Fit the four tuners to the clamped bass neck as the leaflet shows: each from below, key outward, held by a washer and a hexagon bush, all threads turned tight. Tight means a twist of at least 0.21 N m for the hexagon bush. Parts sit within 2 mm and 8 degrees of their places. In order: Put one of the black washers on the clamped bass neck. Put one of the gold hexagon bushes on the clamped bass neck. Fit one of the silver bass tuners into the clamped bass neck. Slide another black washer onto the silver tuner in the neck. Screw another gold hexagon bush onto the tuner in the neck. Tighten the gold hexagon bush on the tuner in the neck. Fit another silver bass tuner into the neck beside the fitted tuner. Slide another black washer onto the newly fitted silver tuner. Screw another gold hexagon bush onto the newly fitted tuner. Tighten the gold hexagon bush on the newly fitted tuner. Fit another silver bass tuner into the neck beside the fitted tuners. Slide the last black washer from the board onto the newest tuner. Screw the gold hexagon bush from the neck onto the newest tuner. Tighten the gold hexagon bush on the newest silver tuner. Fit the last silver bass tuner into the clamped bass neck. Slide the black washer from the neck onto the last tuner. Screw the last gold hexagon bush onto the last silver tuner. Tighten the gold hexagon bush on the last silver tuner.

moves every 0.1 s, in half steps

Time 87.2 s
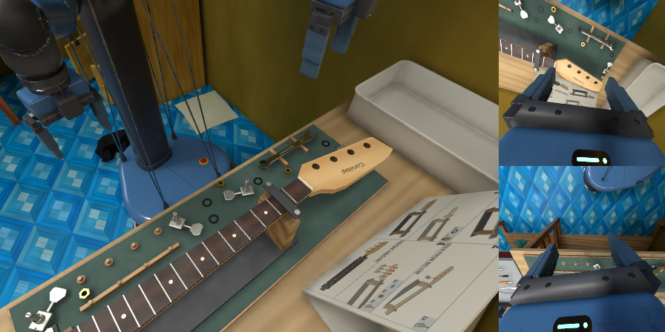C551 R423607348500600500561500579094e397569420 L537563359500600500561500579094e502530426

hold
R500496500 L500496500
R500488500e500488500 L500486500e500488500
R500482500e500480500 L500482500e500480500
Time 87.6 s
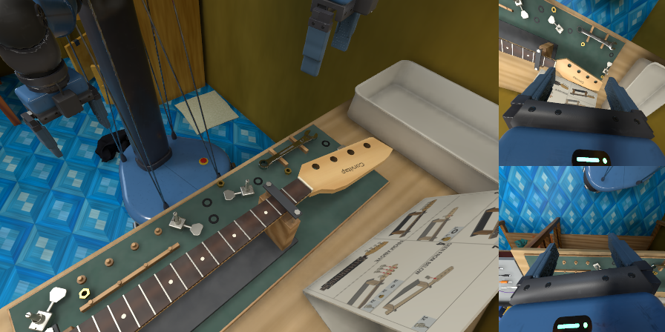C551 R423606348500600500561500579094e397568420 L537562359500600500561500579094e502529426

R500486500e499484502 L500488500
R499496502
hold
hold
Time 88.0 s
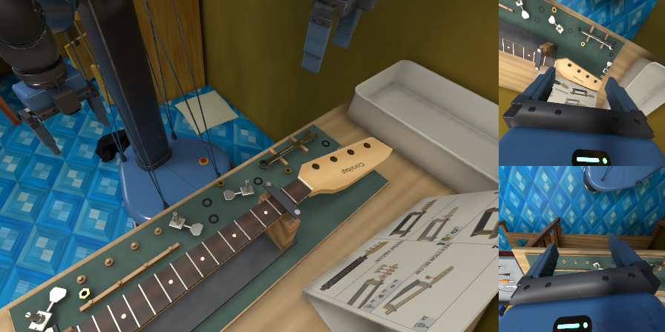C551 R423604348500600500561500579094e397566420 L537560359500600500561500579094e502527426

L500498500
hold
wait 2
B502501499
B506504496
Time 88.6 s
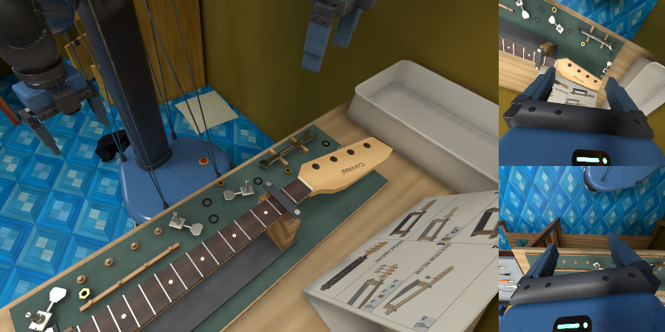C551 R423604348500600500561500579094e397566420 L537560359500600500561500579094e502527426

B512508493
B518512490
B522515487
B526517484
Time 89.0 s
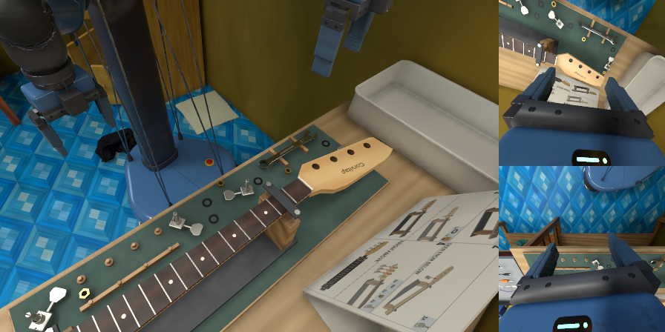C551 R428604347500600500563500577094e404566420 L542560355500600500563500577094e509527423

B530519483
B533521481
B534522480
B534522480
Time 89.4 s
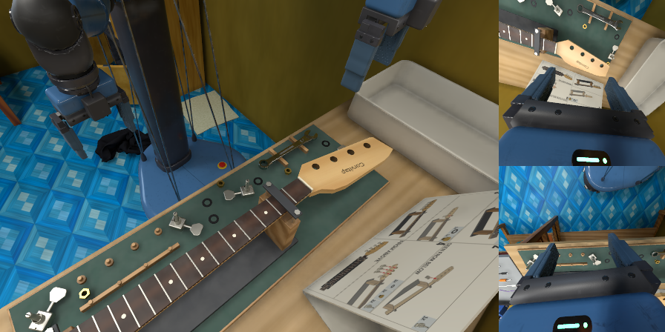C551 R436604345500600500567500574094e418566420 L551560348500600500567500574094e524527416

L500500500 B534522480
B532521481
B530520482
B527518484
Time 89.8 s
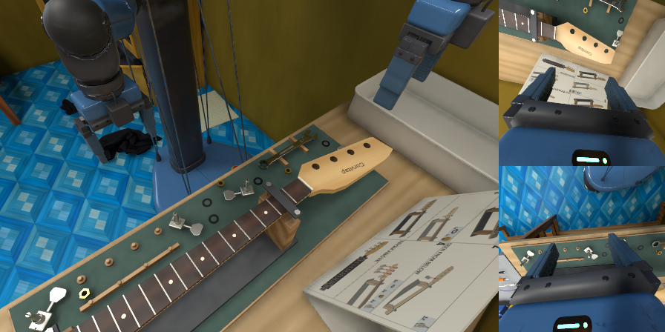C551 R447604343500600500571500570094e433566418 L562560338500600500571500570094e538527409

B523515486
B517511489
B512508493
B507505496
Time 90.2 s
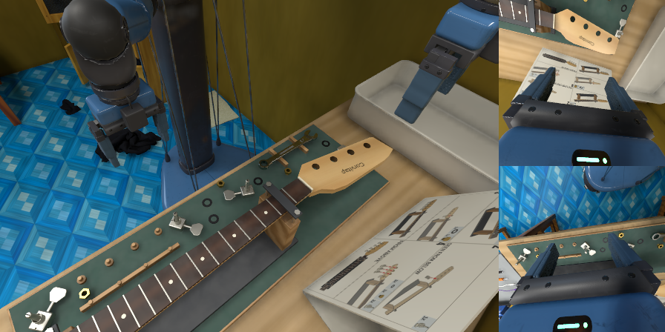C551 R454604341500600500574500567094e441566417 L568561331500600500574500567094e545527404

hold
hold
hold
hold
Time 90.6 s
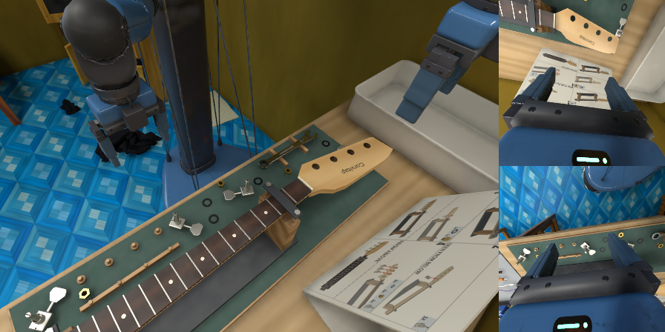C551 R454604341500600500574500567094e442566417 L568560331500600500574500567094e546527404

hold
hold
L501516510494498498460
L499532523489498498460
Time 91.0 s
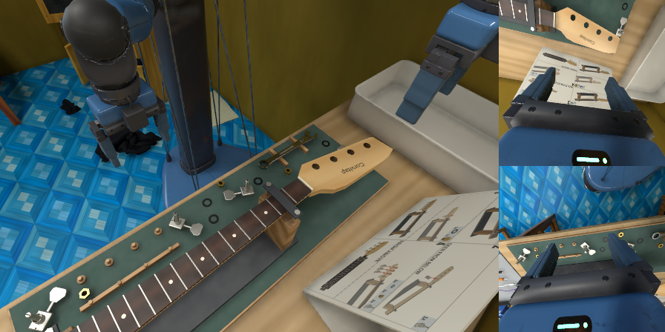C551 R454604341500600500574500567094e442566417 L568562332500600498574501567094e546529405

L496550541492496497460
L496564555498496499500
L495576564506494502460
L497580565509494504464
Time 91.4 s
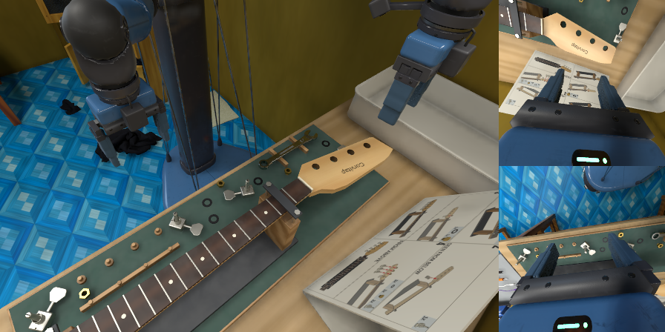C551 R454604341500600500574500567094e442566417 L567575343501600496572502570057e543542417

L497580565508494503500
L495580564504494501500
L495580564502494501500
L495580564500494500500
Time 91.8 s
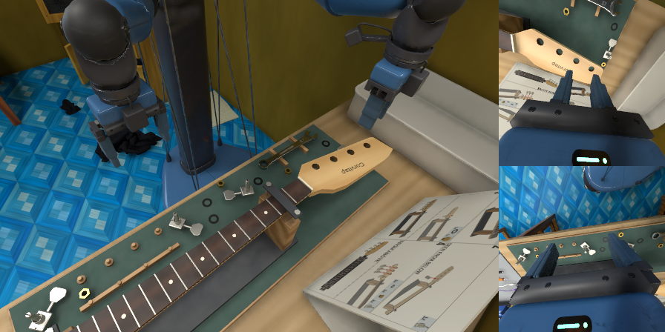C551 R454604341500600500574500567094e442566417 L567593357500600500568500573035e540553430

L496580567500494500500
L497580565500494500500
L495582564500494500500
L495580564500494500500
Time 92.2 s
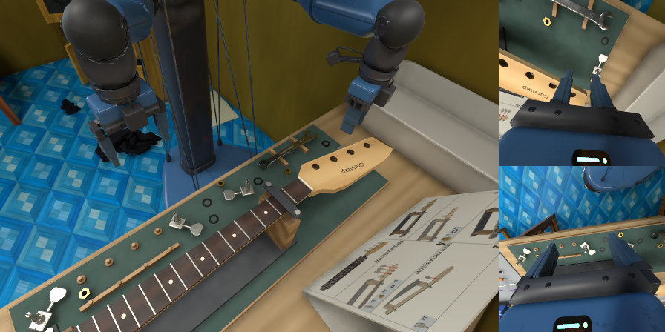C551 R454604341500600500574500567094e442566417 L566611371500600500565500576035e536561445

L495580564500494500500
L496578563500494500500
L497572558500494500500
L497564551500494500500
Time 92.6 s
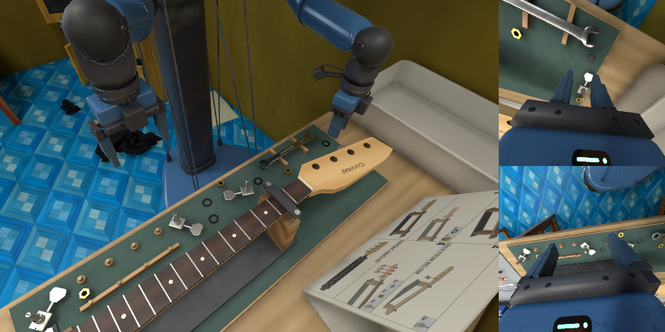C551 R454604341500600500574500567094e442566417 L565626384499600500562500579035e532565458

L497546537
L499528523
L499514512
L499504504501498498500
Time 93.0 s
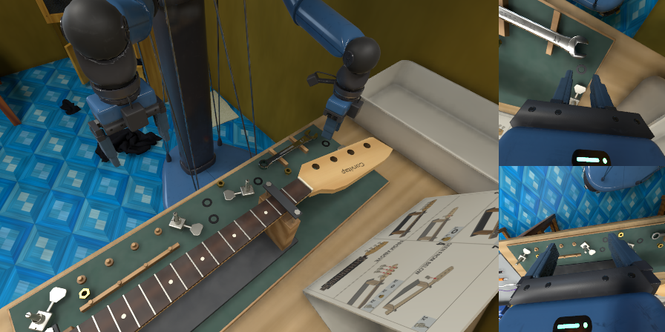C551 R454604341500600500574500567094e442566417 L565636391499600500560500580035e531566462

hold
L498498499500500500500
hold
L500500500
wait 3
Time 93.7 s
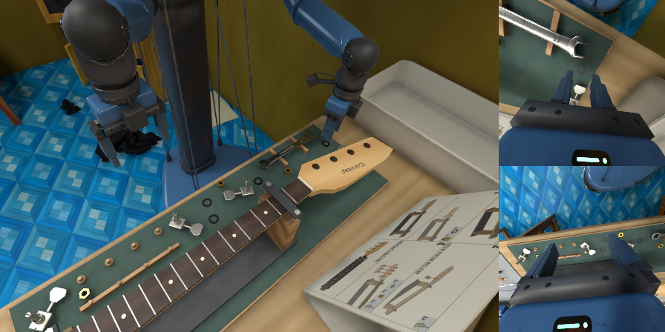C551 R454604341500600500574500567094e442566417 L565636391500600500560500580035e531566462

L501518498
L501538498
L501544498
L501540498
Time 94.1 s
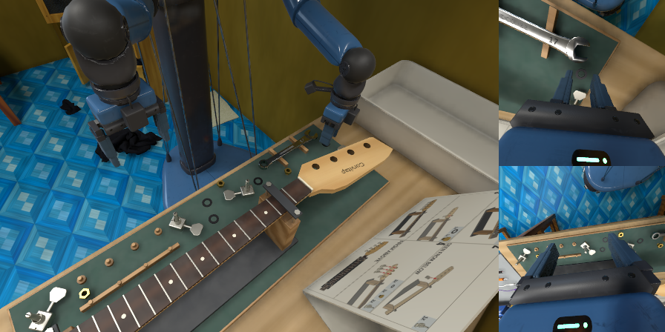C551 R454604341500600500574500567094e442566417 L565642391500600500560500580035e531565460

L500530500
L500518500
L500508500
hold
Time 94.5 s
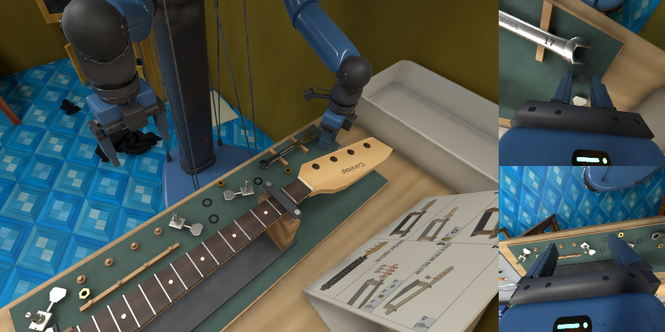C551 R454604341500600500574500567094e442566417 L565646390500600500560500580035e532565459

L502506501500500500465
hold
hold
hold
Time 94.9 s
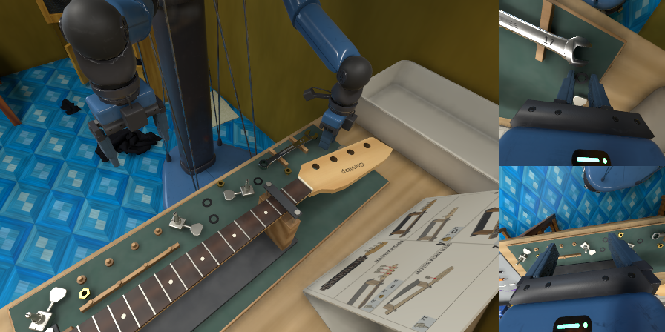C551 R454604341500600500574500567094e442566417 L565646390500600500560500580028e532565459

hold
hold
hold
hold
L499486502
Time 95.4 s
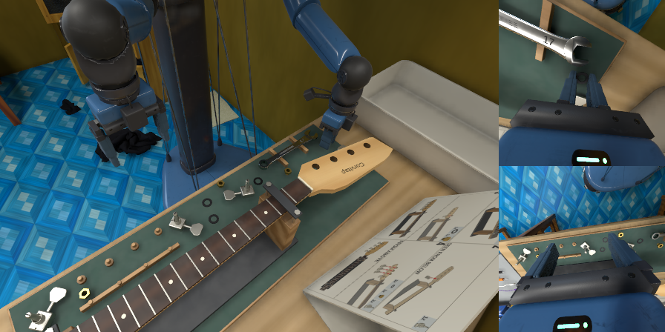C551 R454604341500600500574500567094e442566417 L565646391500600500560500580022e532565459

L498466499
L498448489
L497440479
L496428463
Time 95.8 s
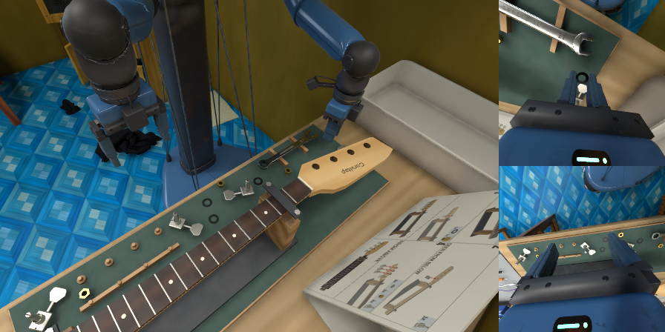C551 R454604341500600500574500567094e442566417 L565636388500600500560500580022e531565460

L496420452
L496416445
L496418445
L500426440
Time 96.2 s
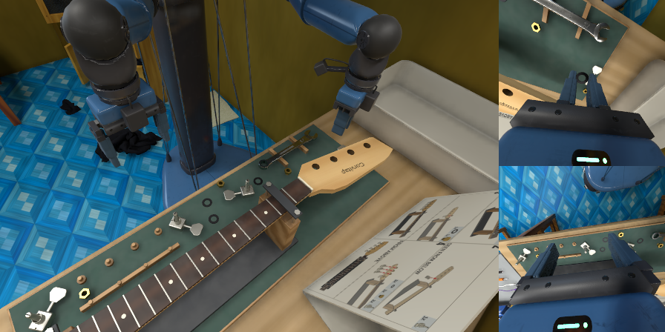C551 R454604341500600500574500567094e442566417 L564616375500600500560500580022e534563451

L506436437
L516454434
L523470426
L531484422
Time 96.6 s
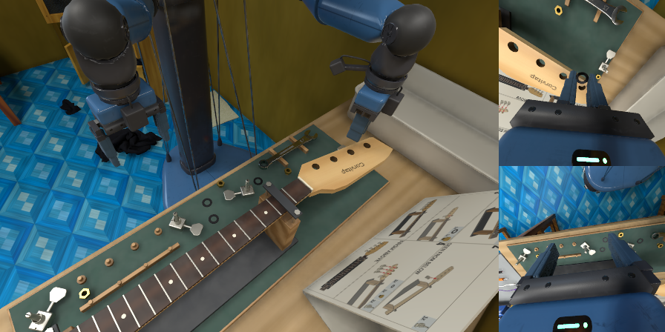C551 R454604341500600500574500567094e442566417 L568607360500600500560500580022e539556436

L535494422
L530500438
L521504458
L512514479
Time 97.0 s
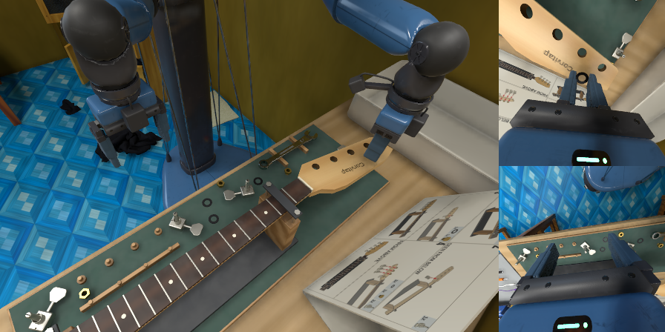C551 R454604341500600500574500567094e442566417 L573608347500600500560500580022e544547423

L506522492
L501522498
L500518500500500500513
L500510500
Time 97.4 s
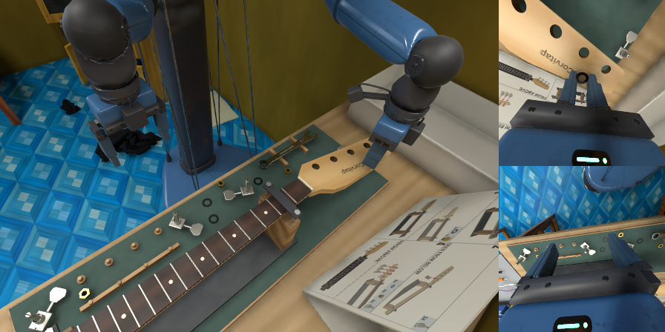C551 R454604341500600500574500567094e442566417 L574612347500600500560500580025e545545421

hold
hold
hold
hold
L499484502500502500500
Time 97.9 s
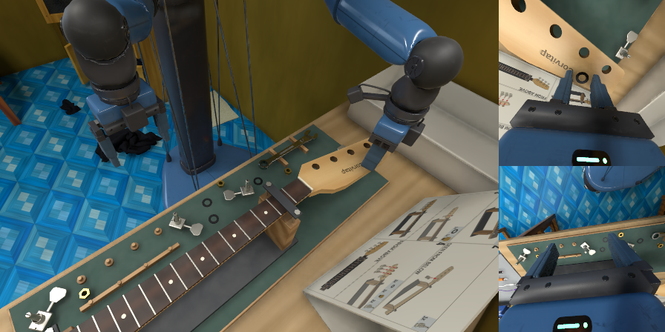C551 R454604341500600500574500567094e442566417 L574612347500600500560500580035e545545421

L499468504498504499493
L502470511498512499500
L504482519499524497500
L505488532496538495500
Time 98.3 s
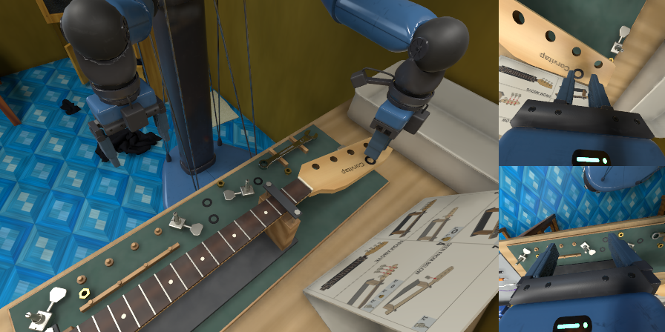C551 R454604341500600500574500567094e442566417 L574606350501600499570500571028e544548424

L509492544493552496500
L509494554493564496500
L509494559492574494500
L511498558491576496500
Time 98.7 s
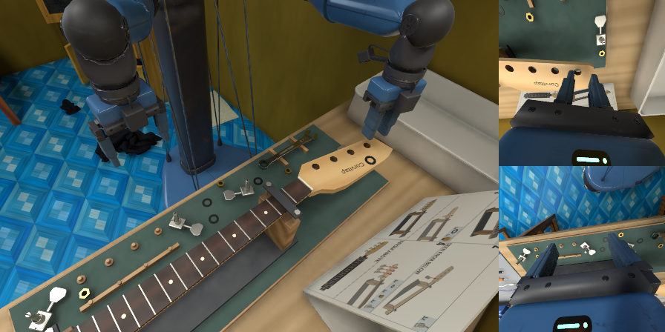C551 R454604341500600500574500567094e442566417 L576605362503600491596500528028e542556437

L516502552489574498500
L527514542490572501500
L538526533490572501500
L548540522490572501500
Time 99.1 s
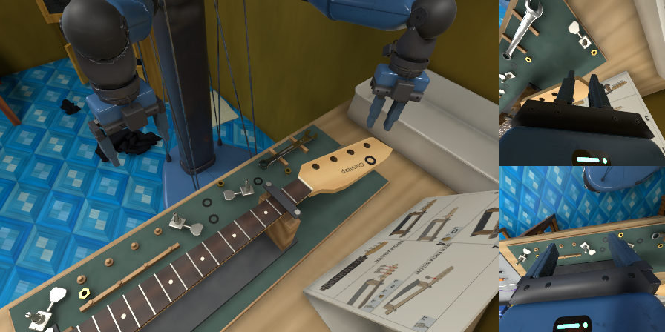C551 R454604341500600500574500567094e442566417 L582608370496599484598500480028e542560447

L553552514492568502500
L548562508493558503500
L535568502493546503500
L519572496496532502500
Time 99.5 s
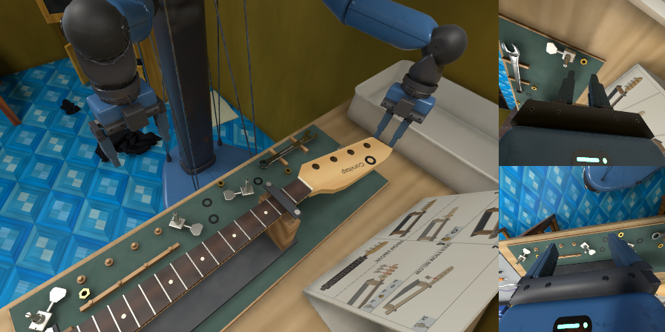C551 R454604341500600500574500567094e442566417 L592624372485597482578500438028e550557444

L504568493497518501500
L497552493498508499500
L496534495
L498516496
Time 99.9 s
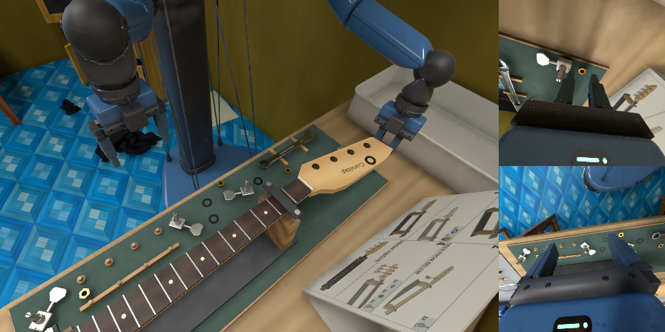C551 R454604341500600500574500567094e442566417 L592634370484597482574500433028e553554440

L498504499
hold
hold
hold
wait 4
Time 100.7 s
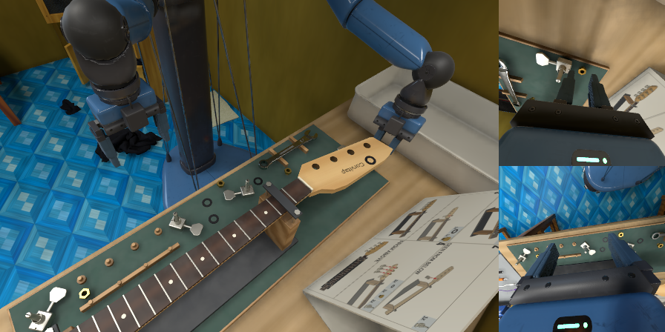C551 R454604341500600500574500567094e442566417 L592634370484597482575500433028e553555440

L496512492500494500495
L492526487500490500500
L490534486500492500500
L491536489
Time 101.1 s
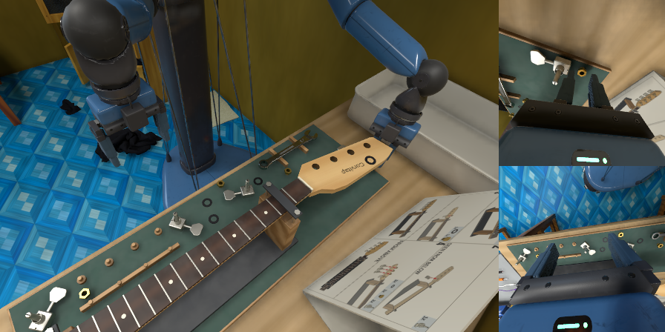C551 R454604341500600500574500567094e442566417 L590639368485597482578500437028e554553438

L494530494
L498520496
L498510499
hold
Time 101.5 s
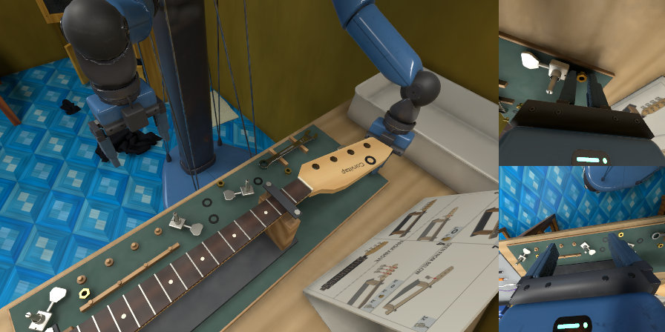C551 R454604341500600500574500567094e442566417 L590644367485597481578500437023e555551435

hold
L500500500500500500477
hold
hold
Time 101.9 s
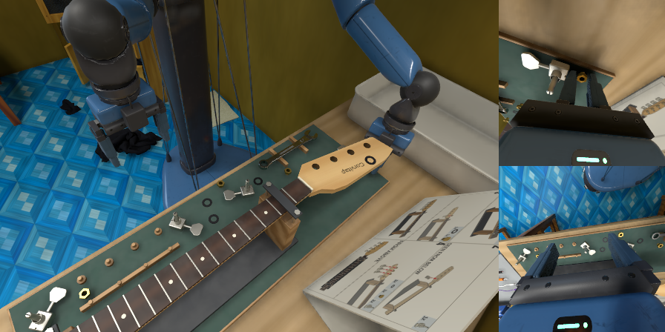C551 R454604341500600500574500567094e442566417 L590644367485597481578500437023e555551435

hold
hold
hold
hold
hold
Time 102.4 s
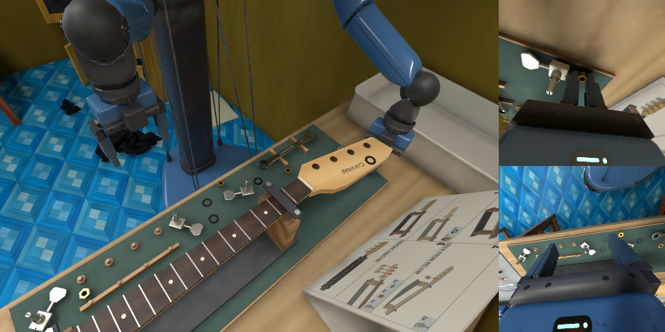C551 R454604341500600500574500567094e442566417 L590644367485597481578500437016e555551435

L502482504
L504460505
L506436506
L503416507
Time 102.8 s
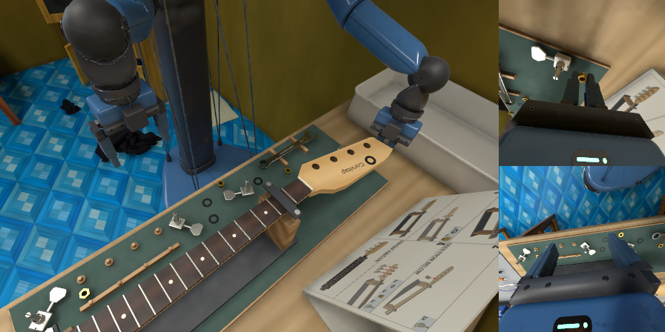C551 R454604341500600500574500567094e442566417 L590636368485597481578500437016e552554439

L502406504
L500402500
L493410493
L485422483502500501500
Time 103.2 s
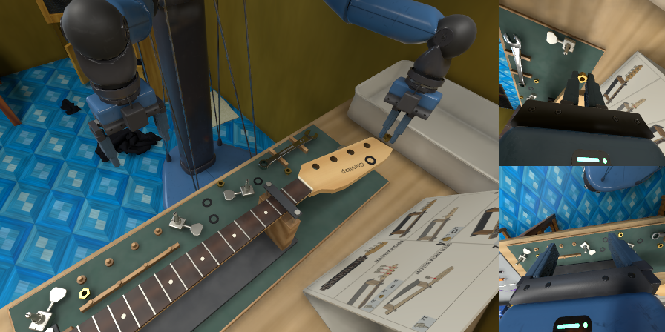C551 R454604341500600500574500567094e442566417 L590613367486597481578500438016e550556442

L473440472
L464456461
L453472452
L444484440
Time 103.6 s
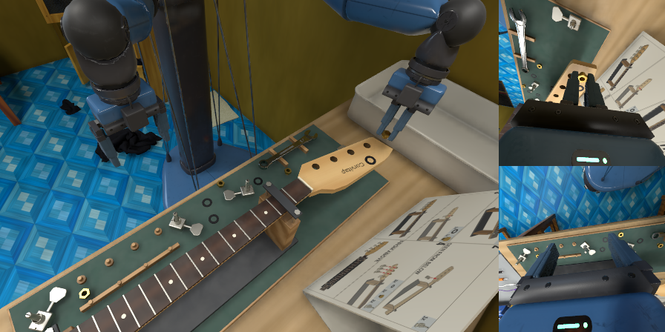C551 R454604341500600500574500567094e442566417 L581605358485597482578500438016e548555438

L435494432
L433498431
L439500437
L448498448
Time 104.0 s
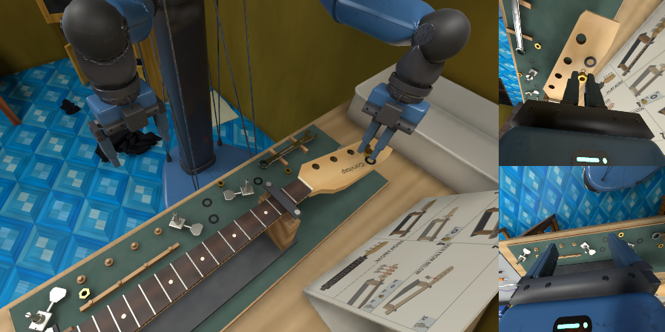C551 R454604341500600500574500567094e442566417 L567605344485597482578500438016e545551429

L464500464
L480504479
L493514493
L498522499
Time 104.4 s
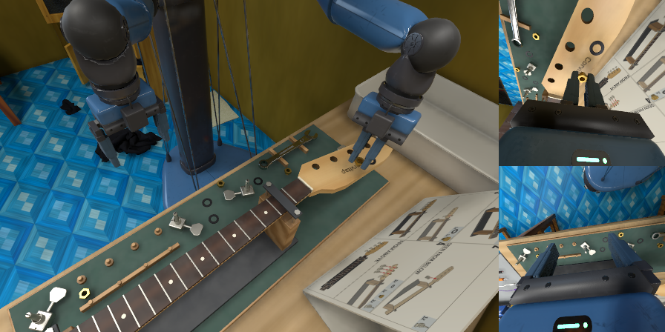C551 R454604341500600500574500567094e442566417 L563607340485597482578500438016e543549425

L499524502
L500516500500500500512
L500510500
hold
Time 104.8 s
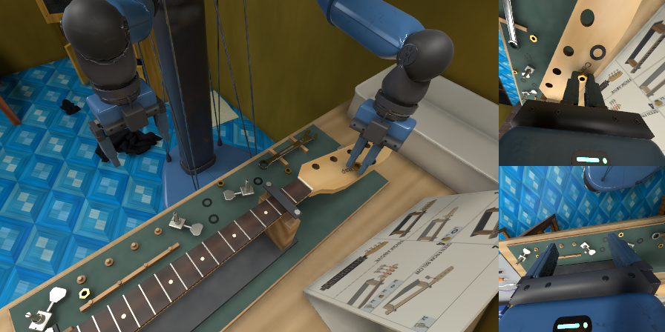C551 R454604341500600500574500567094e442566417 L563610340485597482578500438016e543549425

hold
hold
hold
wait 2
L500492500
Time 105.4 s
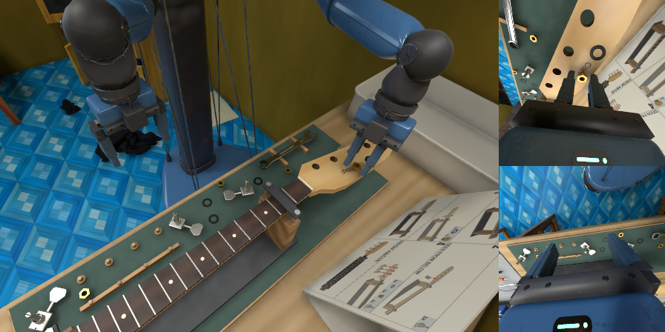C551 R454604341500600500574500567094e442566417 L563610340485597482578500438028e543549425

L499482502
L499468502
L501462498497500498492
L502466487484504494500
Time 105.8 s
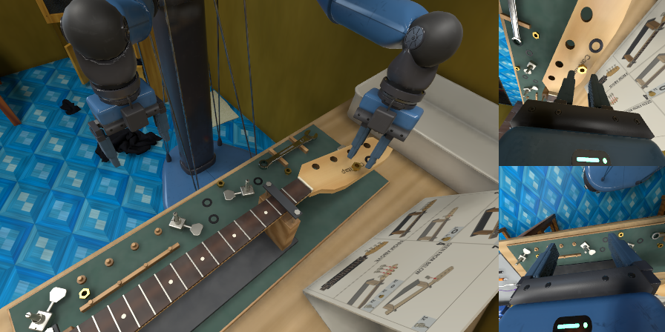C551 R454604341500600500574500567094e442566417 L563603339486597479578498437028e543550426

L500478478468506490500
L497486472454510486500
L493490471446512480500
L486488474444512476500
